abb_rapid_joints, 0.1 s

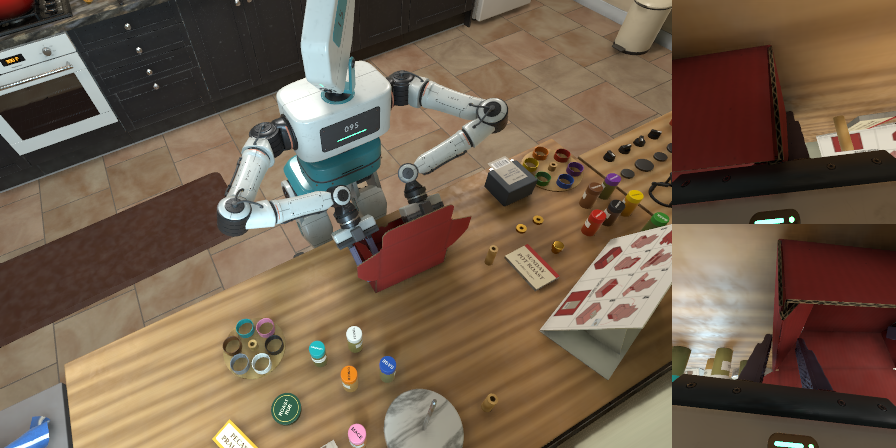R joints 97 40 -110 131 -142 76 -71, 488 -119 52, 69 7 -72, 4 99 13, 40. L joints 94 31 -119 128 -155 81 -67, 497 104 23, 77 -3 -63, 3 100 -1, 9. Torso joints 253. Base. Camera 1053 -449 1166, -56 22 -80, 46 89 -7
T_ROB_R: MoveAbsJ [96.5,40.0,-110.0,131.4,-142.0,76.0,-71.4], vmax, fine, tool0;
T_ROB_R: g_MoveTo 40.1;
T_ROB_L: MoveAbsJ [94.1,31.0,-118.6,128.5,-155.3,81.0,-67.3], vmax, fine, tool0;
T_ROB_L: g_MoveTo 9.2;
Set_torso [252.7];
Set_base [0.0,0.0,0.0];

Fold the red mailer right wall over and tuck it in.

T_ROB_R: MoveAbsJ [94.5,35.0,-113.8,130.7,-149.1,82.8,-68.6], vmax, fine, tool0;
T_ROB_R: g_MoveTo 20.8;
T_ROB_L: MoveAbsJ [92.0,30.3,-120.6,127.5,-160.1,81.8,-65.3], vmax, fine, tool0;
T_ROB_L: g_MoveTo 7.0;
Set_torso [253.5];
